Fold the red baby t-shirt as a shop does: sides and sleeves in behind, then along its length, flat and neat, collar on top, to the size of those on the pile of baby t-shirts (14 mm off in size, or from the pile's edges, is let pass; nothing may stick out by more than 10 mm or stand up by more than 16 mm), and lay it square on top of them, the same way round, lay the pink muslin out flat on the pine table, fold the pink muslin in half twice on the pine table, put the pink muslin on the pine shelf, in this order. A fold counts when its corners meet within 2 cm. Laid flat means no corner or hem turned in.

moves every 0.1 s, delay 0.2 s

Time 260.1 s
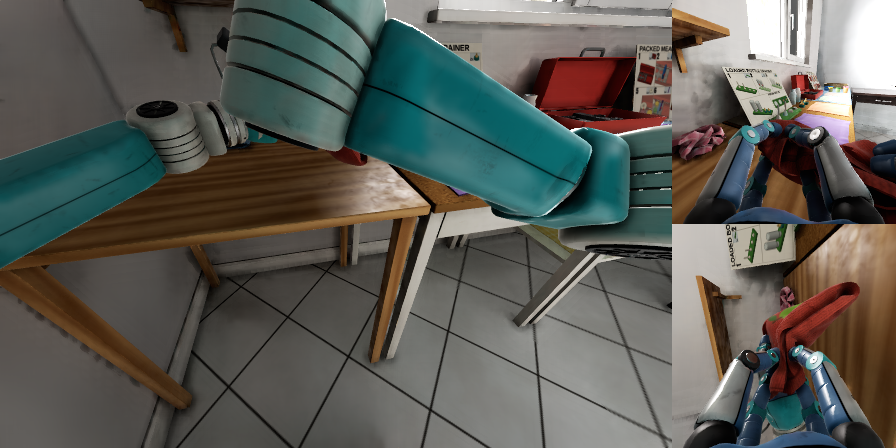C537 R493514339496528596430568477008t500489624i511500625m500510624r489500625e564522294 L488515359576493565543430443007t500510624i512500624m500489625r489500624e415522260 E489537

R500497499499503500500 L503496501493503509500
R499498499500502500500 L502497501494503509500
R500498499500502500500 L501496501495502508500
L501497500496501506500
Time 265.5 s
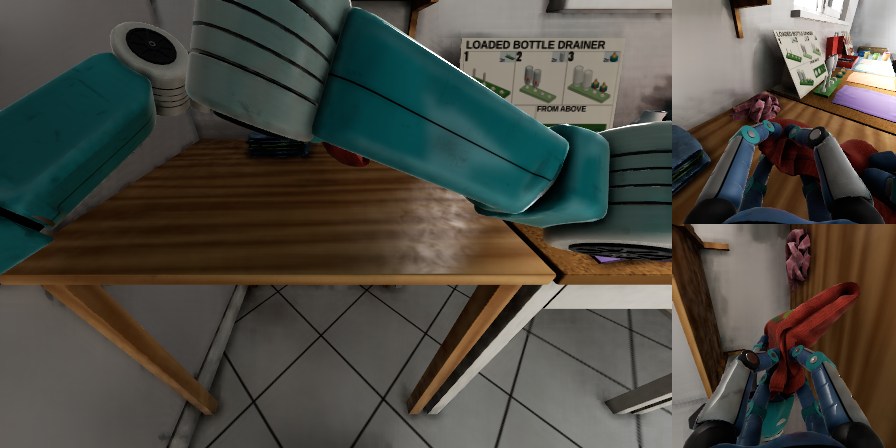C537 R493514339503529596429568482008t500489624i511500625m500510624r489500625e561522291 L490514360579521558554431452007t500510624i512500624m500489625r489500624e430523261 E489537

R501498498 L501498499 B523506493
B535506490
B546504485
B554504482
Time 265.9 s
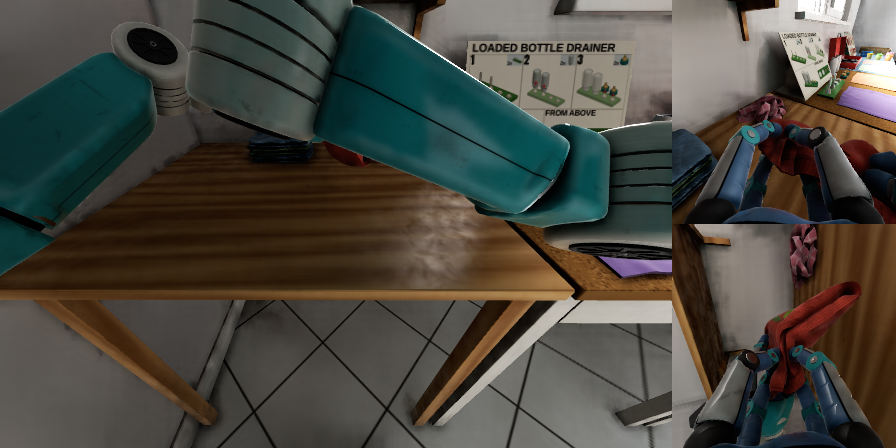C537 R493514339503529596429568482008t500489624i511500625m500510624r489500625e561522292 L490514360579521558554431451007t500510624i512500624m500489625r489500624e430524261 E489537

B560503482
B564502482
B564501482
B561500483
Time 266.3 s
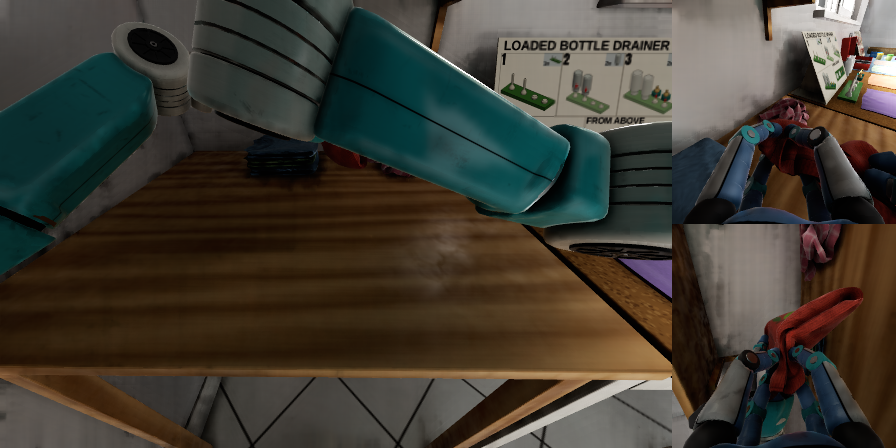C537 R493514339503529596429568482008t500489624i511500625m500510624r489500625e561522290 L490514360579521558554431451007t500510624i512500624m500489625r489500624e430523259 E489537

B556500486
B547499488
B536499488
B524499491
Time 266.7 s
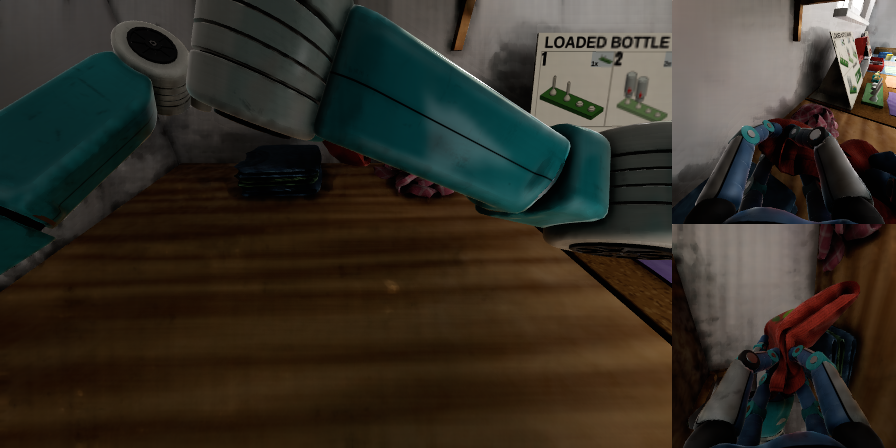C537 R493514339503529596429568482008t500489624i511500625m500510624r489500625e560522291 L490514360579521558554431451007t500510624i512500624m500489625r489500624e430523260 E489537

hold
hold
hold
hold
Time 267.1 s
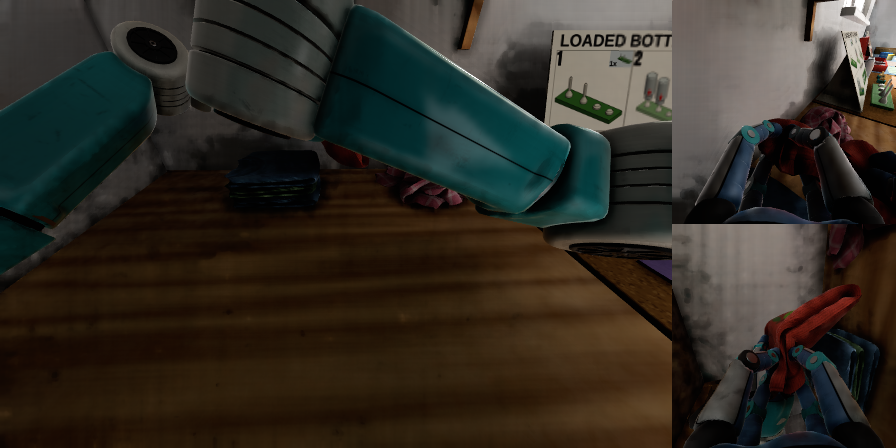C537 R494514339503529596429568482008t500489624i511500625m500510624r489500625e560522293 L490514360579521558554431451007t500510624i512500624m500489625r489500624e429523262 E489537

hold
hold
hold
B500500500
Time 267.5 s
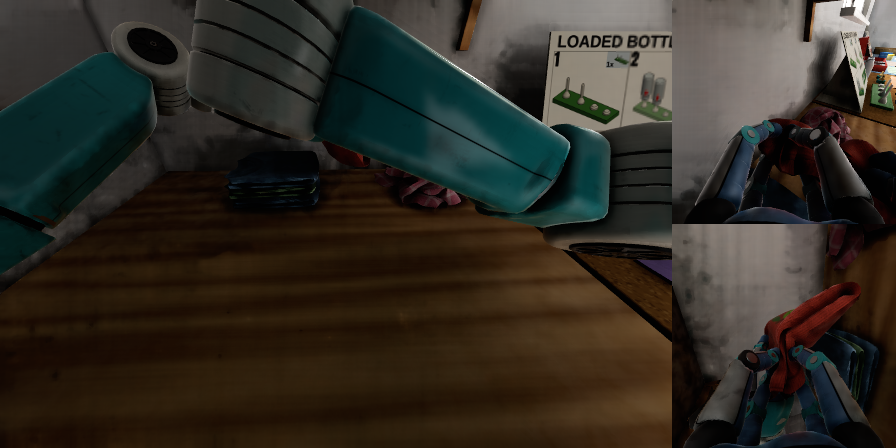C537 R493514339503529596429568482008t500489624i511500625m500510624r489500625e560522293 L490514360579521558554431451007t500510624i512500624m500489625r489500624e429523263 E489537

hold
hold
R500498499 L500498499
hold
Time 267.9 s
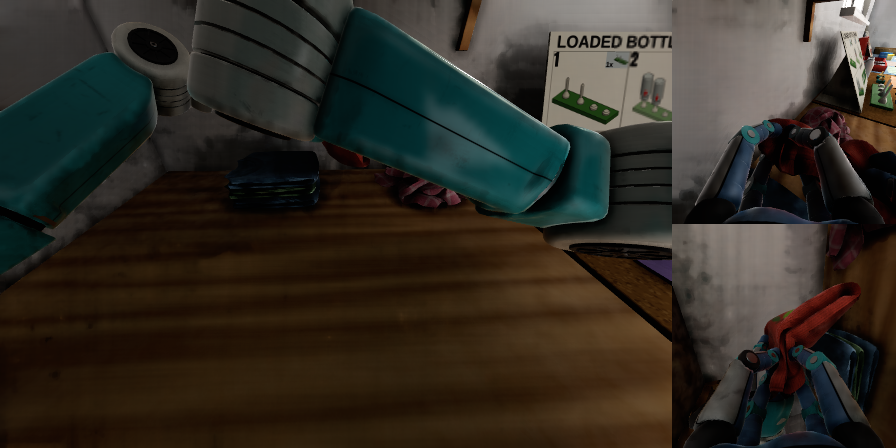C537 R493514339503529596429568482008t500489624i511500625m500510624r489500625e560522293 L490514360579521558554431451007t500510624i512500624m500489625r489500624e429523263 E489537

hold
hold
hold
hold
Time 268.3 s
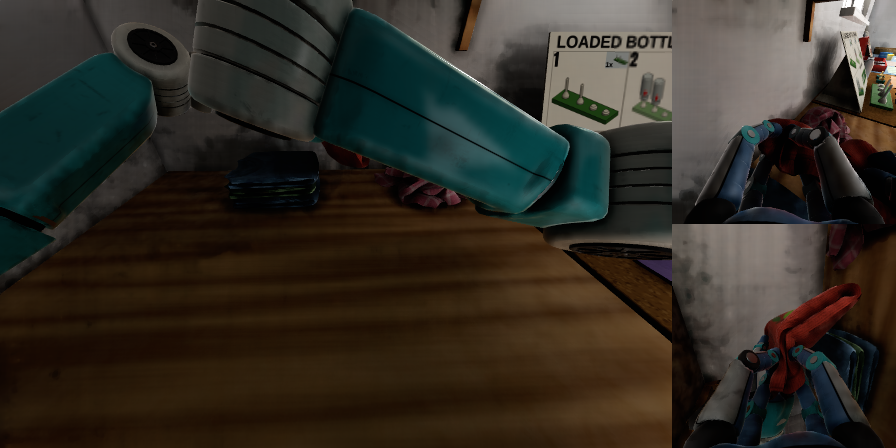C537 R493514340503529596429568482008t500489624i511500625m500510624r489500625e560522293 L490514360579521558554431451007t500510624i512500624m500489625r489500624e429523263 E489537

hold
hold
hold
hold
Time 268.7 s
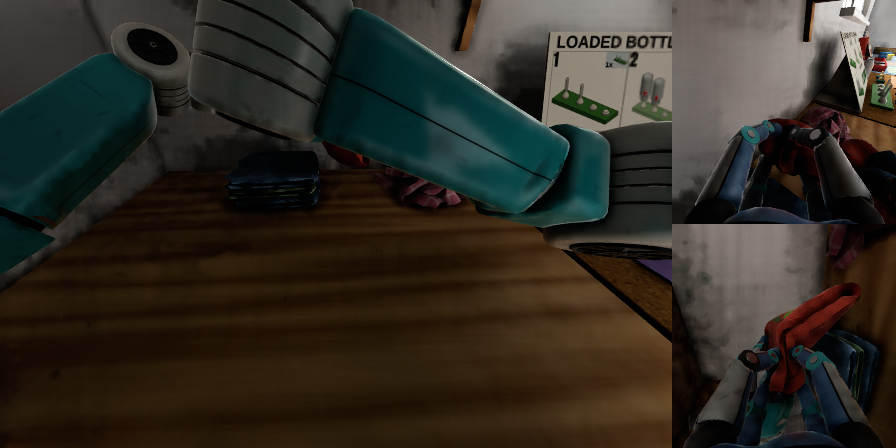C537 R493514340503529596429568482008t500489624i511500625m500510624r489500625e560522293 L490514360579521558554431451007t500510624i512500624m500489625r489500624e429523263 E489537

hold
hold
hold
hold
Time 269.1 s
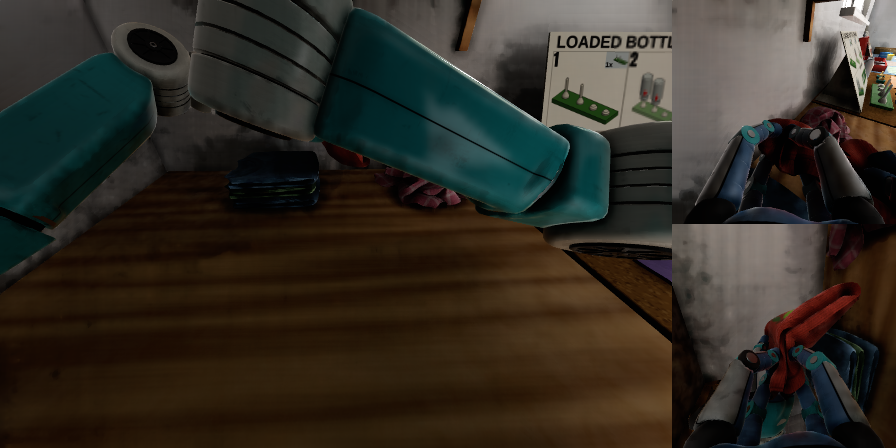C537 R493514340503529596429568482008t500489624i511500625m500510624r489500625e560522293 L490514360579521558554431451007t500510624i512500624m500489625r489500624e429523263 E489537

hold
hold
hold
hold
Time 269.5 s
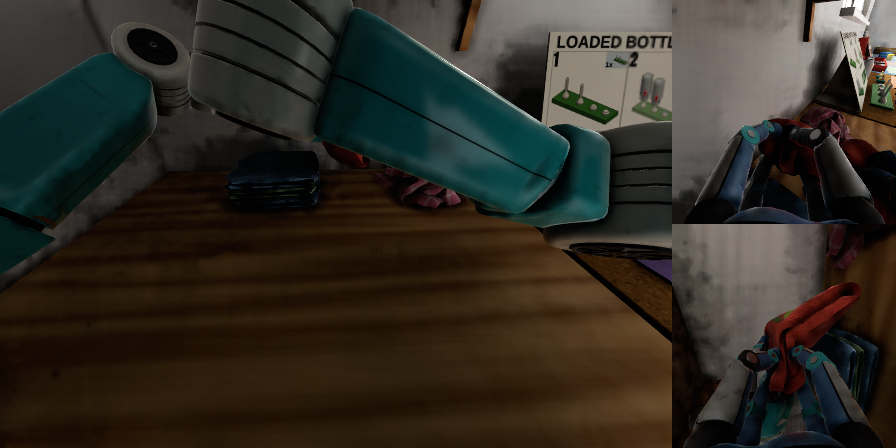C537 R493514340503529596429568482008t500489624i511500625m500510624r489500625e560522293 L490514360579521558554431451007t500510624i512500624m500489625r489500624e429523263 E489537

hold
hold
hold
hold
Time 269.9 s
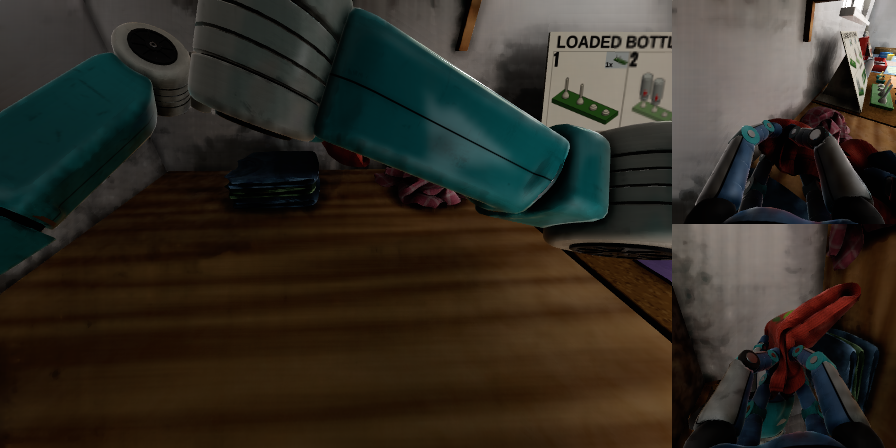C537 R493514340503529596429568482008t500489624i511500625m500510624r489500625e560522293 L490514360579521558554431451007t500510624i512500624m500489625r489500624e429523263 E489537

hold
hold
R497499500500501500500 L497499501
R492500501 L494500502500501501500
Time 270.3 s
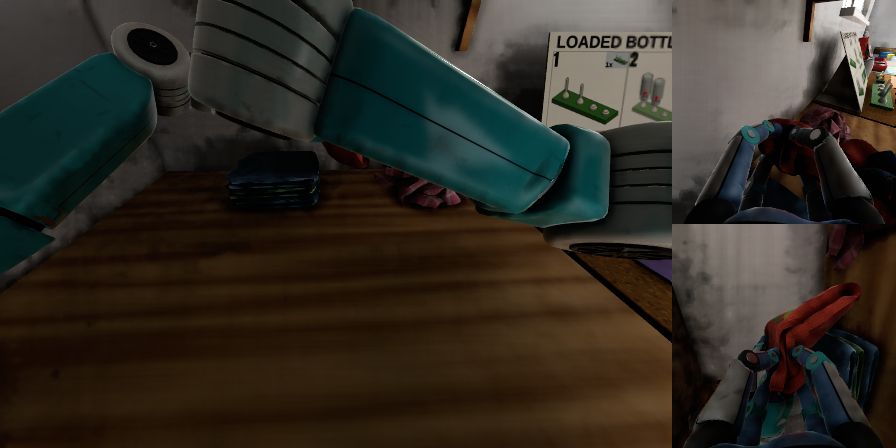C537 R493514340503529596429568482008t500489624i511500625m500510624r489500625e560522293 L490514360579521558554431451007t500510624i512500624m500489625r489500624e429523263 E489537

R487501502499502500500 L490500504
R485501503499503500500 L488501505499501501500
R484502503499503500500 L486502505499501501500
R484502503500502500500 L486501504499502501500
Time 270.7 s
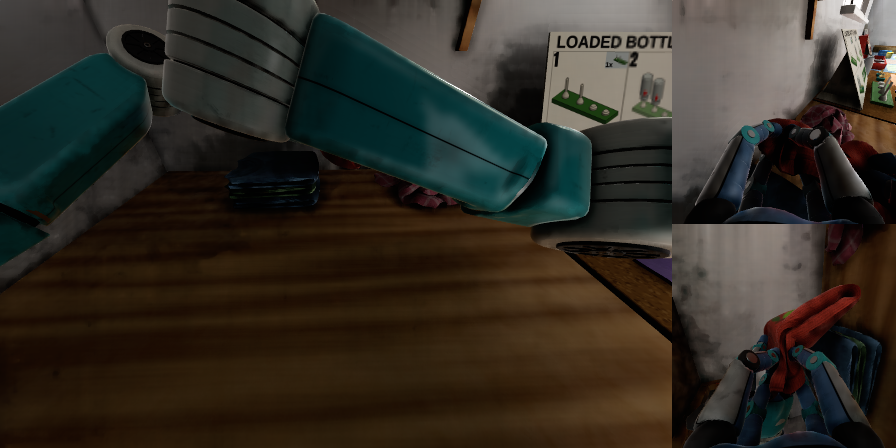C537 R490515341506530595428568483008t500489624i511500625m500510624r489500625e556521293 L487515361580522557554431451007t500510624i512500624m500489625r489500624e428523263 E489537

R484502503500502500500 L487501504499501502500
R484502503499502500500 L487501504499501502500
R483501503499503501500 L486502504
R483501503 L486501504499501501500
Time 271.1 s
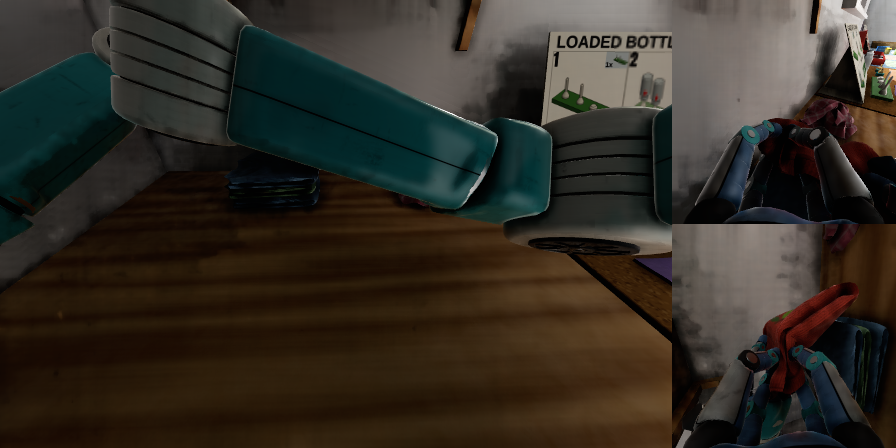C537 R483517343510531595428568486008t500489624i511500625m500510624r489500625e548520292 L481517363580524555554432451007t500510624i512500624m500489625r489500624e425520265 E489537

R485502502499502500500 L487502503
R486501501499502500500 L488501503500500501500
R489500501 L491501502500500501500
R492500500 L494499501
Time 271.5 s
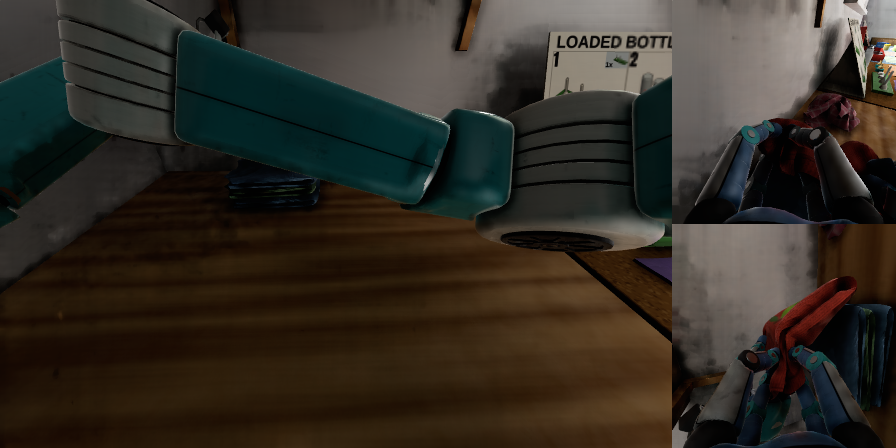C537 R476518344513532594427567487008t500489624i511500625m500510624r489500625e541517290 L475518365581526553554432451007t500510624i512500624m500489625r489500624e422518266 E489537

R496499499500500500500 L498499500499500501500
hold
hold
hold
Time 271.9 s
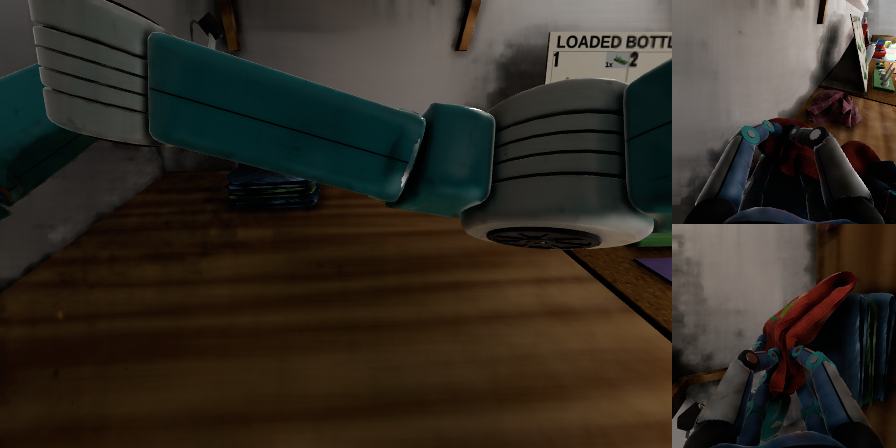C537 R473519345514532594427567488008t500489624i511500625m500510624r489500625e537516289 L472519365580528553555432451007t500510624i512500624m500489625r489500624e421518267 E489537

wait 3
Re502489511
Re504478521
R500498499e504472523
Re502472520
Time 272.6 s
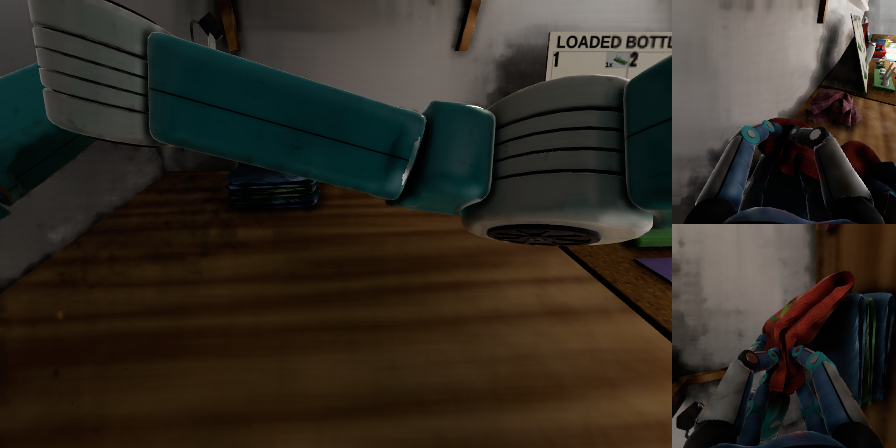C537 R473519344514532594427567488008t500489624i511500625m500510624r489500625e537514291 L472519365580528553555432451007t500510624i512500624m500489625r489500624e421517267 E489537

Re500470518
R500499498499500500500e499470516
R500499499e497470514
R499501499e496480507 L498500500
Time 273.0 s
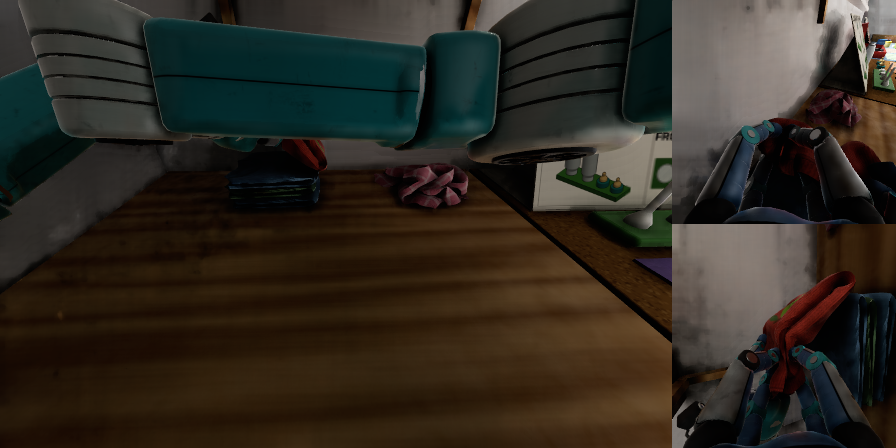C537 R473519345514532594427567488008t500489624i511500625m500510624r489500625e538502300 L472519365580528553555432452007t500510624i512500624m500489625r489500624e421517267 E489537

R496501499499500500500 L496501500500500501500
R493503499498500500500 L494503500499500502500
R491505499498500500500 L492505500498500502500
R491507500498500500500 L492506501498500503500
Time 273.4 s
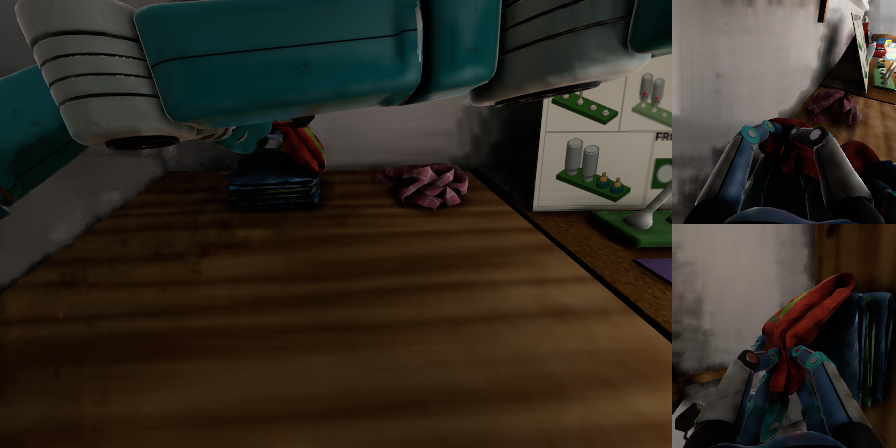C537 R473520345514533593426567488008t500489624i511500625m500510624r489500625e536493303 L471520366580528553555432451007t500510624i512500624m500489625r489500624e421517267 E489537

R491507499498499501500 L492506500499500503500
R492507499497499501500 L493506500499500503500
R492507499 L492507500498500503500
R492507499498500500500 L493507500498500503500
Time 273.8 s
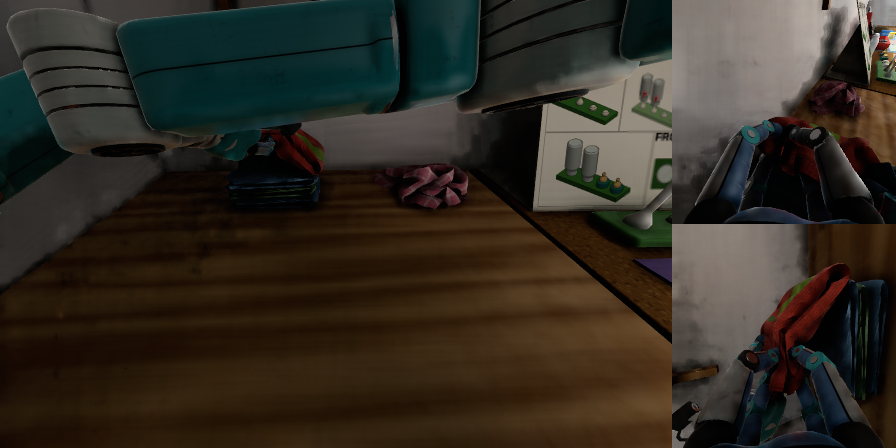C537 R469523345514535592426566486008t500489624i511500625m500511624r489500625e533494301 L468523366579532552558433453007t500510624i512500624m500489625r489500624e419516267 E489537

R493507499497500501500 L493507500498500503500
R493507498497500501500 L494507500498500503500
R493508499498500500500 L494508500498500503500
R493508499498500500500 L494509500498499503500
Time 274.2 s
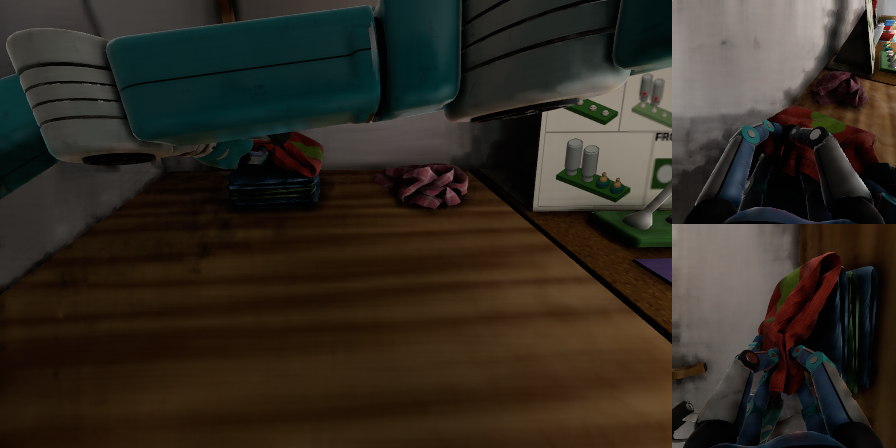C537 R466527345514539591426565483008t500489624i511500625m500511624r489500625e530496298 L465527366578537551561435455007t500510624i512500624m500489625r489500624e418516267 E489537

R493508499497499501500 L494508500498499503500
R494508499497499501500 L494508500498500503500
R495507499 L495507500499500503500
R497504499499500500500 L497504500499500502500
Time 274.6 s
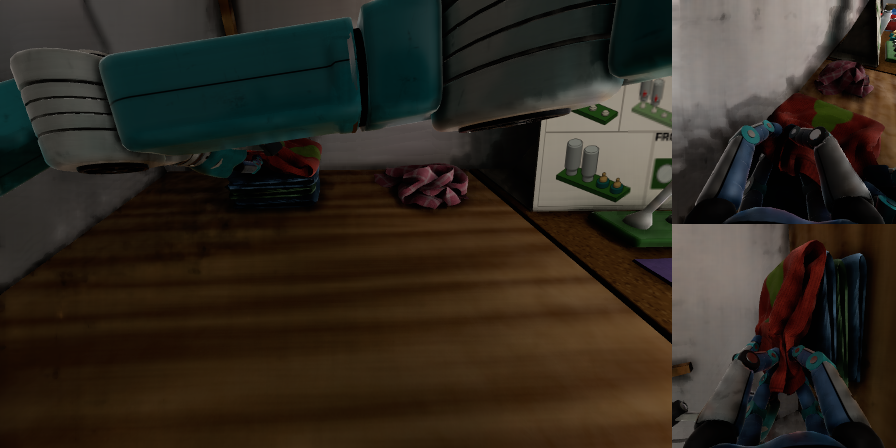C537 R463531345514543589426564481008t500489624i511500625m500511625r489500625e527497296 L462531366576542550564436457007t500510624i512500624m500489625r489500624e417515267 E489537

L498503500
hold
hold
hold
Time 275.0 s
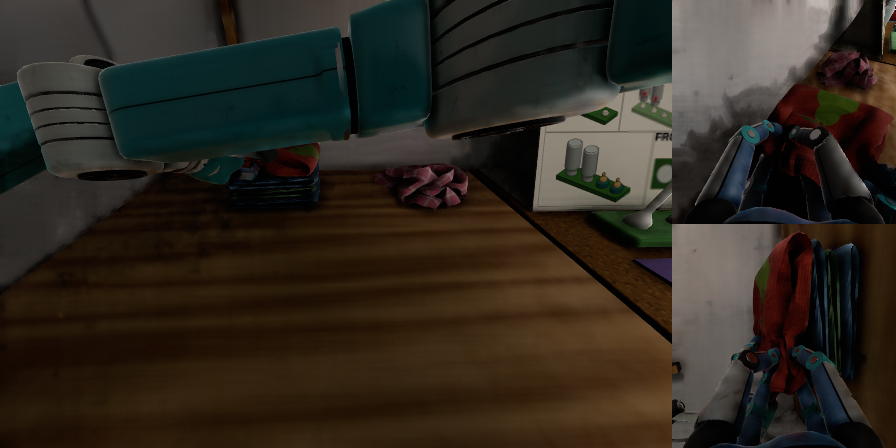C537 R461533345514544589425563480008t500489624i511500625m500511625r489500625e525497294 L460534366575545549565437458007t500510624i512500624m500489625r489500624e416514268 E489537

hold
L500499500500500501500
L499500500
L498500501499501501500
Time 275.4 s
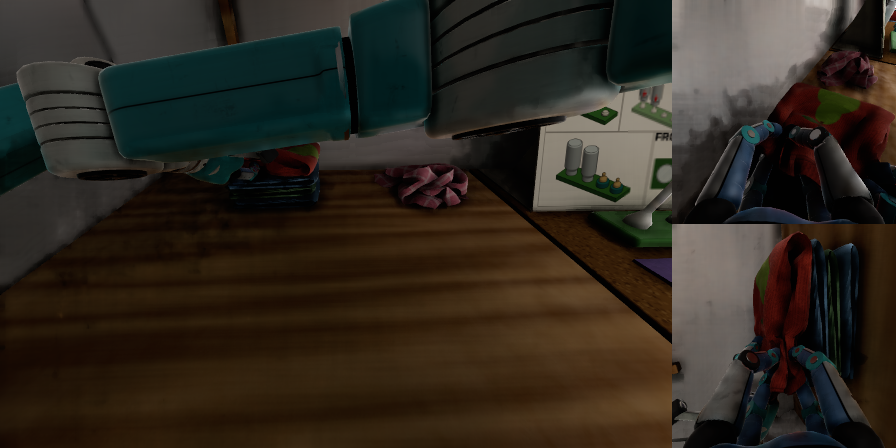C537 R461533345514544589425563480008t500489624i511500625m500511625r489500625e525497294 L460534366575545549565437458007t500510624i512500624m500489625r489500624e416514268 E489537

L497501501
hold
hold
hold
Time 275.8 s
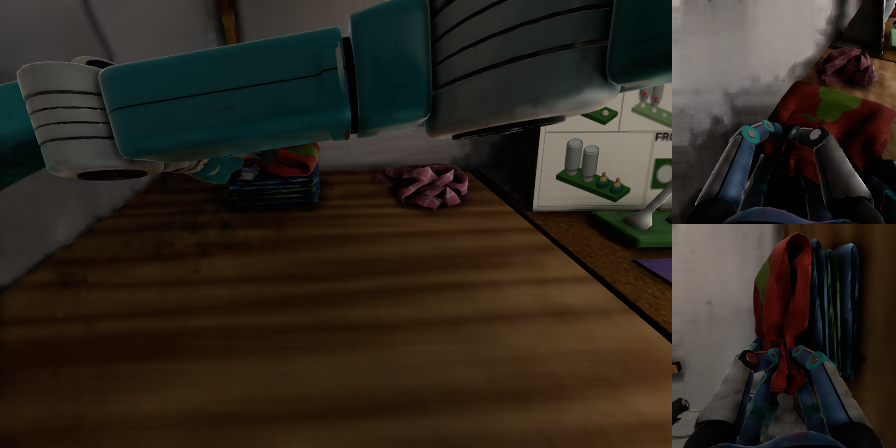C537 R461533345514544589425563480008t500489624i511500625m500511625r489500625e525497294 L459535367575546547565437458007t500510624i512500624m500489625r489500624e416513269 E489537

R499499499499499500500 L500498500500500501500
R499499500499498500500 L500498501
R498499501499498501500 L500498502500501501500
R498500501499497501500 L500498502499501501500
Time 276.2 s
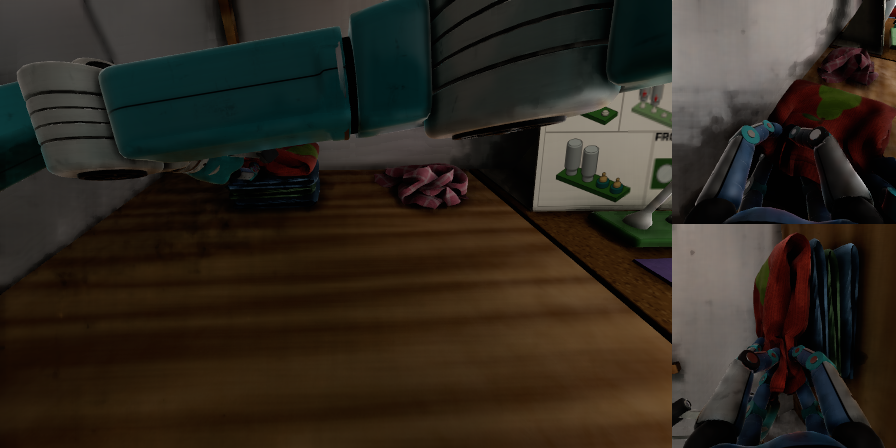C537 R461534345513545588426563479008t500489624i511500625m500511625r489500625e525497294 L459535367575546547566437458007t500510624i512500624m500489625r489500624e416513269 E489537

R498501501499496500500 L500497502
R498500501499497500500 L500497501500500501500
R498500500499498500500 L500497501500500501500
R498499500499498500500
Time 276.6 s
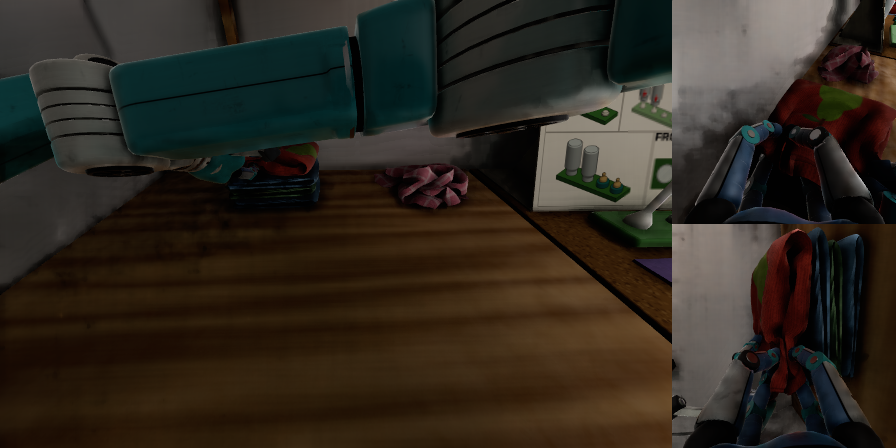C537 R460534346509546588426563475008t500489624i511500625m500511625r489500625e527497295 L458535368575548546566438458007t500510624i512500624m500489625r489500624e417511271 E489537

hold
hold
hold
L501498500r522500486
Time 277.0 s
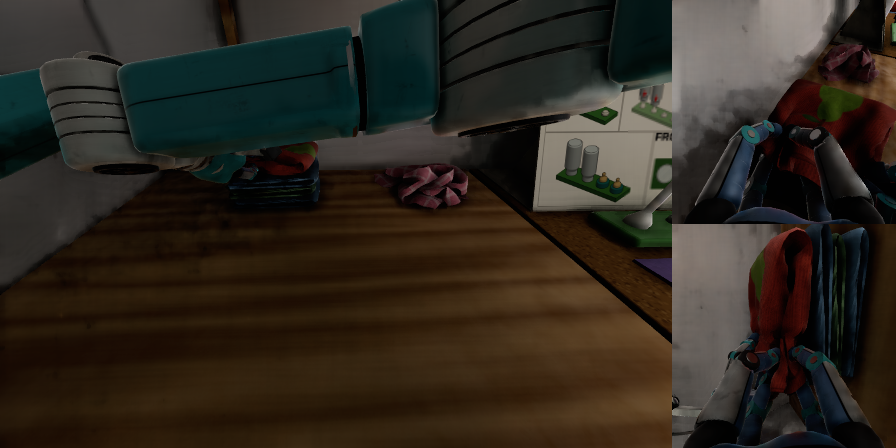C537 R460535347507547588427562473008t500489624i511500625m500511625r489500625e527497296 L458535368575548546566438458007t500510624i512500624m500489625r489500624e417510271 E489537

Rt500510494i482500489m500484490r516500490 Lt500490494i485500491m500517490r515500491
Rt500492498i503500496m500505497r495500497 Lt500508499i505500498m500496497r495500498
Rt500481499i522500498m500523499r478500499 Lt500521499i521500499m500478498r478500499
Rt500476500i525500499m500526499r474500499 Lt500526499i525500499m500474498r475500499
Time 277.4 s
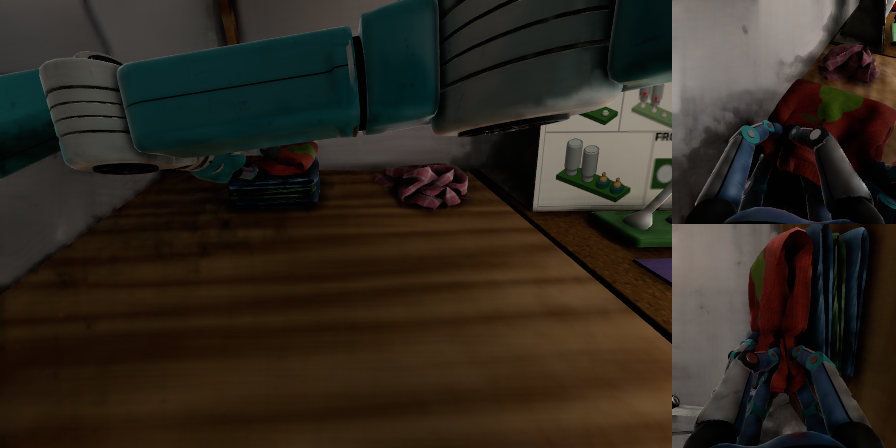C537 R460535347507547588427562473009t500489624i512500625m500511625r489500625e527497296 L458535368574549546566438458008t500510624i512500624m500489625r488500624e417510271 E489537

Rt500478499i524500499m500523499r476500499 Lt500521499i523500500m500476499r476500499
Rt500489499i512500499m500512499r488500499 Lt500510500i511500500m500488500r488500500
Rt500497500i506500500m500510500r496500500 Lt500502500i503500500r496500500
Ri505500501
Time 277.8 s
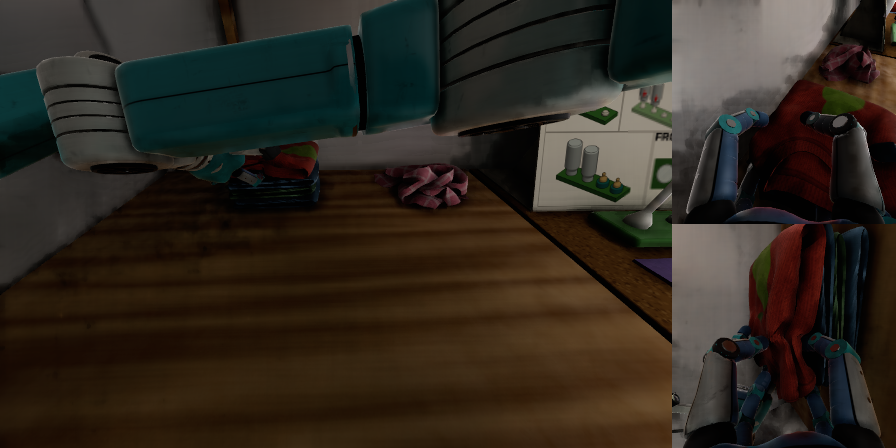C537 R459534347507547588427562472052t500466623i532500623m500531623r466500623e527497296 L458535368574548546566438458055t500535623i534500623m500467623r466500623e417510271 E489537

Rm500506501
Rr501500500
Lm500501500
hold
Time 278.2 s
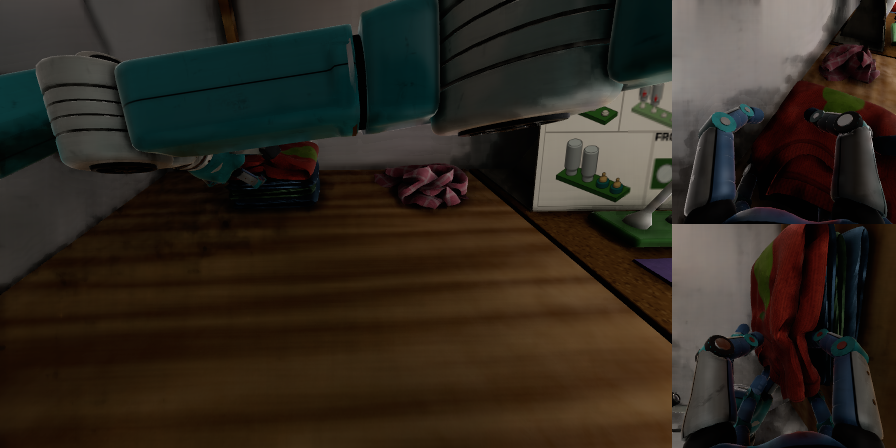C537 R459534347507547588427562472061t500463623i536500623m500537622r462500623e527497296 L458535368574549546566438458062t500537623i537500623m500462623r463500623e417510271 E489537

hold
R501500497
R500500495m500504501
R500500491500499500500
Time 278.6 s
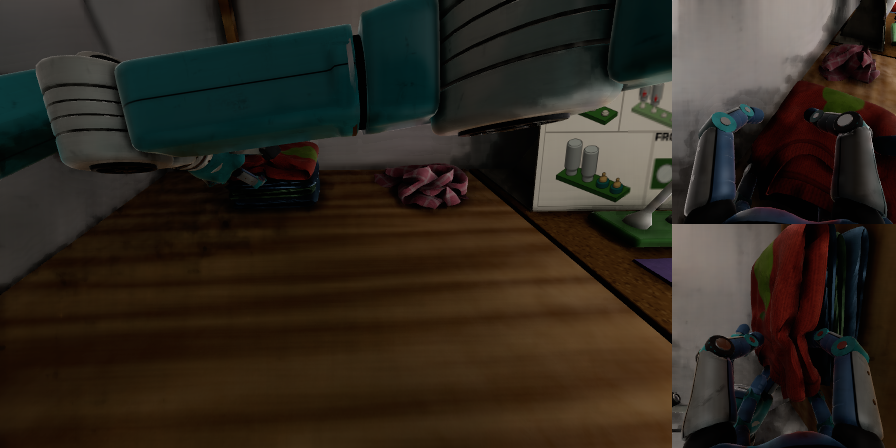C537 R459534347507547588427562472061t500463623i537500623m500537623r463500623e527497296 L458535368574549546566438458061t500537623i537500623m500463623r463500623e417510271 E489537

R500500488
R501501487500498500500m500504501 L500498499500500501500
R500501487500498500500i500500501m500504501 L499498500499500502500
R501500488500498500500i499500500 L498498500499500502500
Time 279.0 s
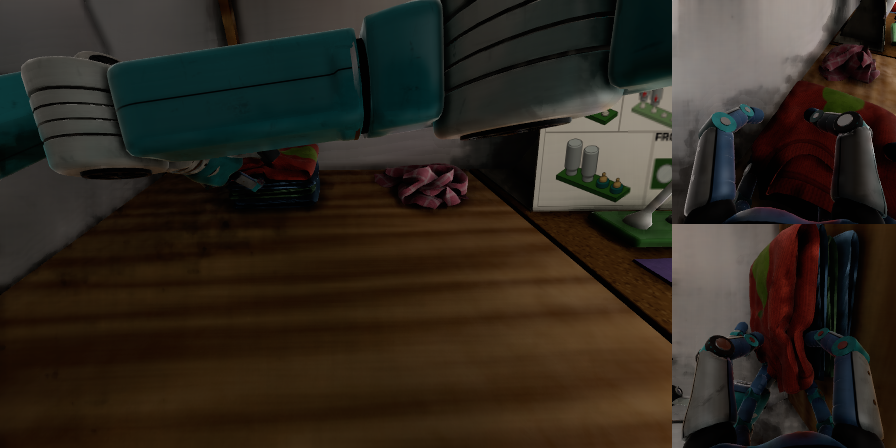C537 R459534344506547588427562472062t500463623i538500623m500537623r463500623e528498296 L458535368574549546566438458061t500537623i537500623m500463623r463500623e417510271 E489537

R501499488500498500500i498500500m500499500 L497498500499499502500
R501499488500497500500m500497499 L496499500499499502500
R501499488500497500500m500496499 L496499500498499503500
R502499488501497500500 L495499500498499503500
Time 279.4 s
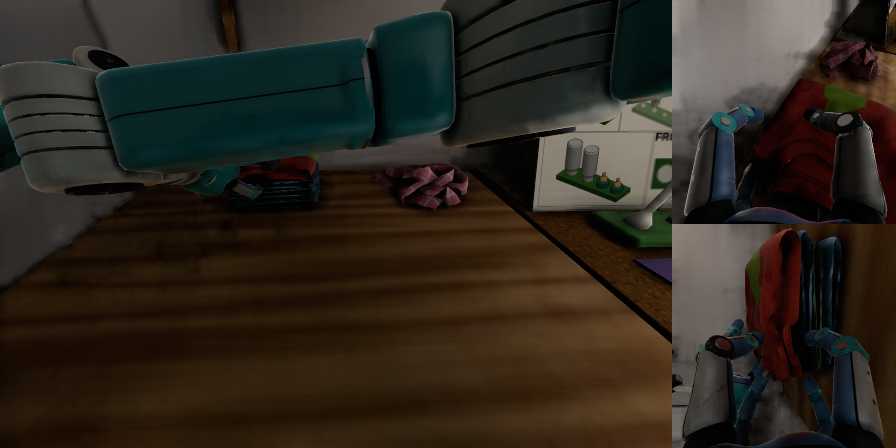C537 R459535338503547588428562469065t500463623i538500624m500541624r463500623e529499296 L457535369573551546568440459061t500537623i537500623m500463623r463500623e416509272 E489537

R503498487502496500500 L494498500498498504500
R504498488502496500500 L492498501497497504500
R506498489501496500500 L492498501497497504500m500499500
R507497490502496500500 L492499501497498504500
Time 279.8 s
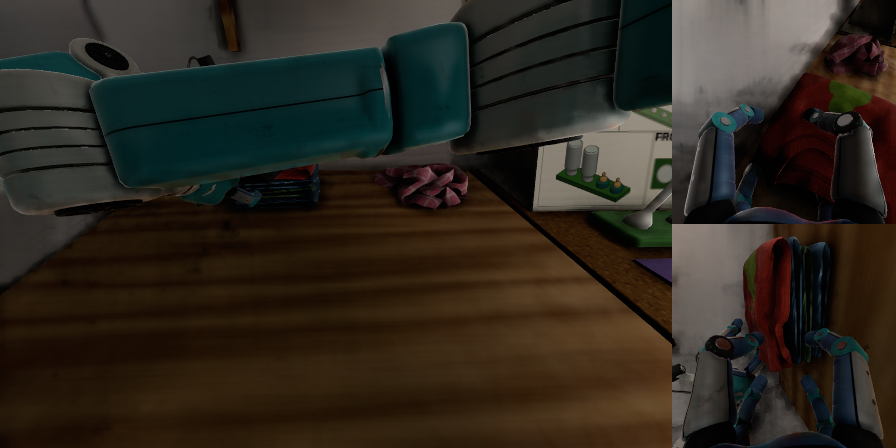C537 R460535333498546589430562466061t500463623i538500624m500537623r463500623e532501297 L455535369569556546572442462060t500537623i537500623m500464623r463500623e415508272 E489537

R508496490502496500500 L492498501498498505500
R508496491502496500500 L492498501498497504500
R509496491502496500500 L492498501497497504500
R509496493502496500500 L493498501497497504500
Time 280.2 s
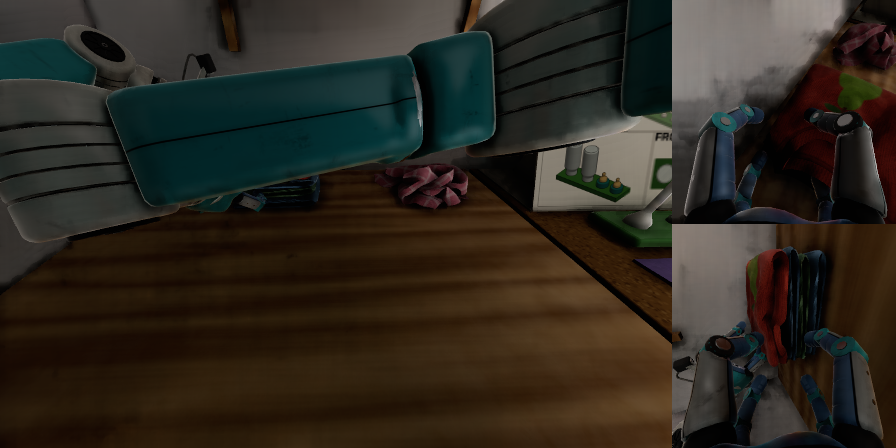C537 R462534329493544590432563463061t500463623i538500624m500537623r463500623e536502299 L451535370564562545577445467061t500537623i537500623m500463623r463500623e414506273 E489537

R509496494501496500500 L494498501498498503500
R507496495501497500500 L495498500499498502500
R506496496501498500500 L496498500499499502500
hold
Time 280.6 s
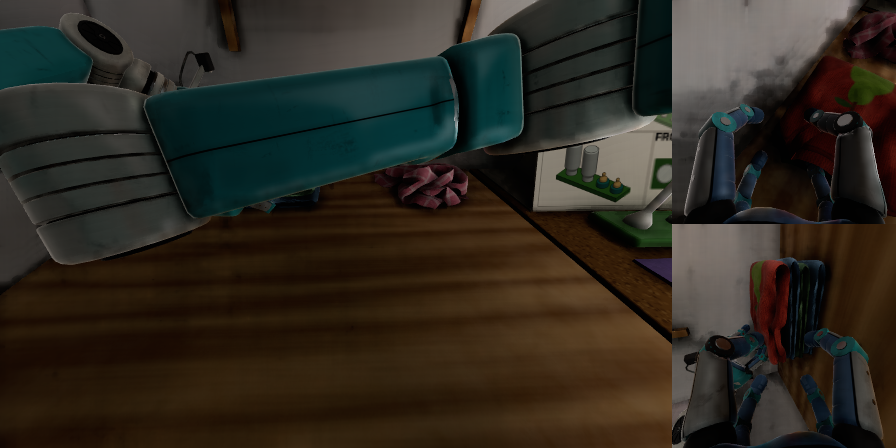C537 R466533326487542590434564461061t500463623i538500624m500537623r463500623e541502302 L448535370559567545581448473061t500537623i537500623m500463623r463500623e413504274 E489537

hold
L500499499
hold
Rt500502500i497500500m500498500r502500500
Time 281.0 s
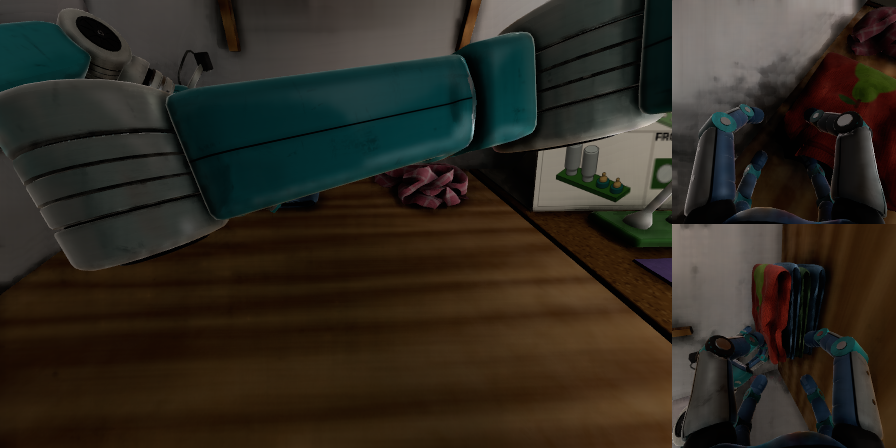C537 R468533326485541590435564460061t500463623i538500624m500537623r463500623e543502302 L447535371557568545582449474061t500537623i537500623m500463623r463500623e413503274 E489537

R500495500499500500500t500505500i494500500m500495500r505500500 L500496499
R499491502497501499500t500505500 L499494499499500501500t500498500i498500500m500502500r502500500
R499487505494502499500t500505500i495500500m500495500r505500500 L499491500498500502500t500489500i490500500m500511500r510500500
R499485507492502499500t500502500i496500499m500497500e498489505 L499489500498500502500t500488500i488500500m500512500r512500500
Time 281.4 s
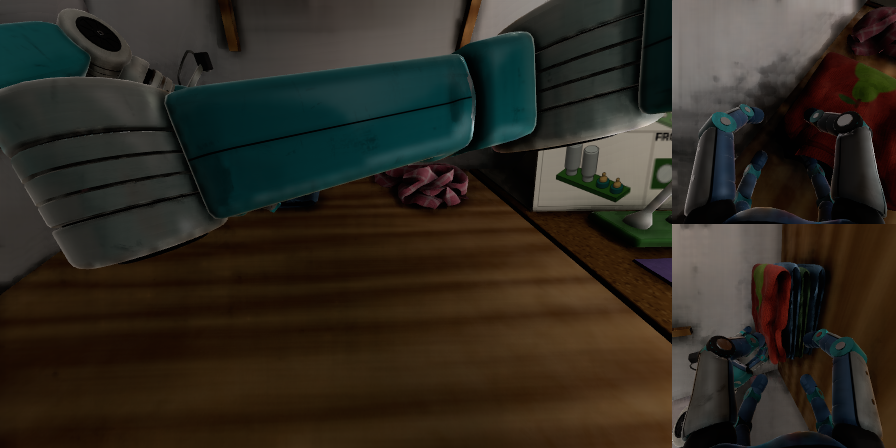C537 R467532326485542590435564460057t500465623i535500624m500535623r464500623e543501303 L447535370557568545582449474061t500537623i537500623m500463623r463500623e413503274 E489537

R499484509491502499500t500506498i490500497m500491498r509500498 L501488500t500488500i488500500m500512500r512500500
R498484510492502499500t500501500i497500500m500498500r502500500 L502489499501500500500t500494500i491500500m500508500r509500500
R498484512492501499500i501500500 L504489498t500496498i494500498m500506498r506500498
R498486513492500499500i504500501 L506490498501501499500t500498500i499500500m500502500r501500500
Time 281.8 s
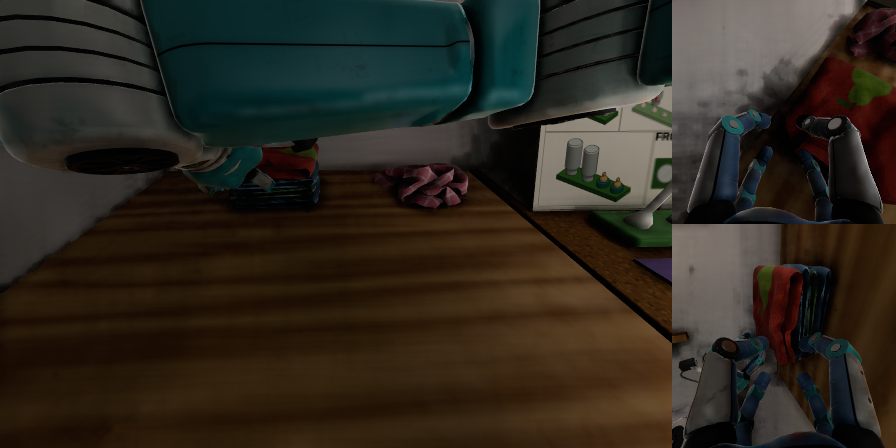C537 R467527329489552585434560455047t500470623i529500623m500530623r470500623e542497304 L447531371556571544583450475039t500525623i527500623m500473623r473500623e413500275 E489537

R498489514493501499500 L508492498t500499500i498500500m500502500r502500500
R498492515493501499500 L510494498501501499500t500494498i491500497m500509497r509500497
R497495516493501500500 L511497498501501499500t500499501i500500501m500501501r500500501
R498498518495501500500 L514498497t500499500i499500500m500502500r501500500
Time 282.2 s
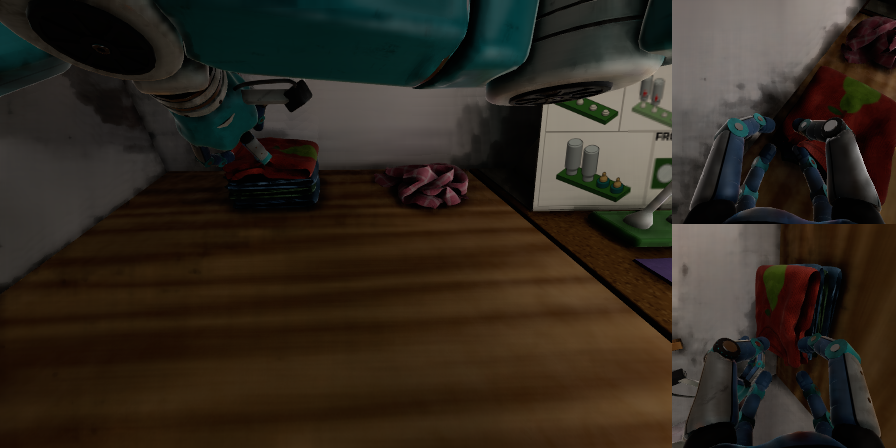C537 R466522334491561579435556449046t500470623i529500623m500529623r471500623e542493306 L449527370557569544582449474030t500522623i522500623m500478623r478500623e412500275 E489537

R498501518496502500500 L516499496500501500500t500495498i493500497m500507497r507500497
R499502517496502500500 L516500496t500499500i499500500m500501500r501500500
R499503513496501500500 L512501497500501500500t500496499i494500498m500506498r506500498
R499505508497501500500 L509502498t500503502i504500503m500495503r496500503
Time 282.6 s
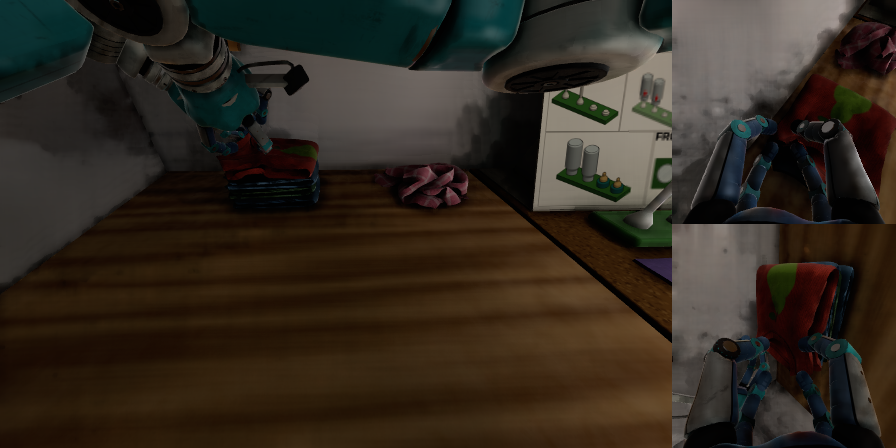C537 R465522342493568573434552446046t500470623i530500623m500529623r471500623e541491306 L455527370558569544581449472022t500518622i518500622m500483622r482500622e414502275 E489537

R500507504 L505504499i504500502m500496502
R500507501 L502505499r496500502
L501503499
R500500499
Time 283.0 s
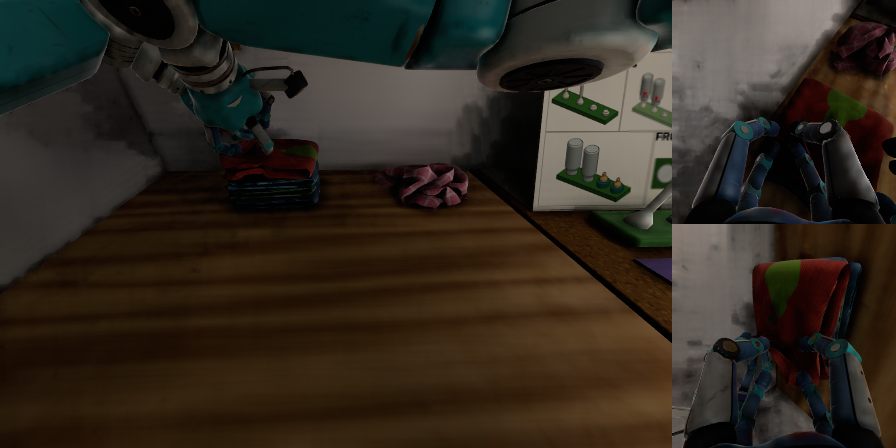C537 R464524346494571570433549444046t500470623i530500623m500529623r471500623e540491306 L459529369558569543581449472022t500518623i517500622m500483623r483500623e416503275 E489537

Lm500499500
hold
hold
R500500500 L500499500
R500501501 L500500501
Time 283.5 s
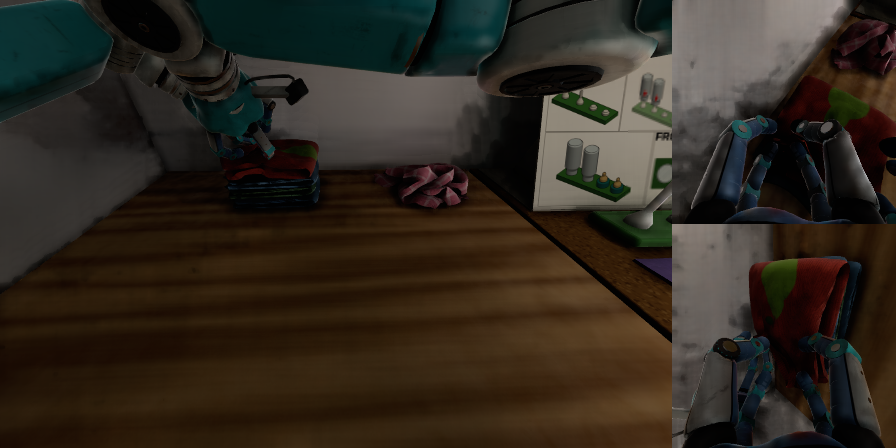C537 R464526346494571570433549445046t500470623i530500623m500529623r471500623e540492306 L459530369558569543581449472025t500519623i519500623m500481623r482500623e416503275 E489537

R500503501 L500501502
R501505501 L500502502
R500506501 L500502501
R500505500 L500503500r499500500
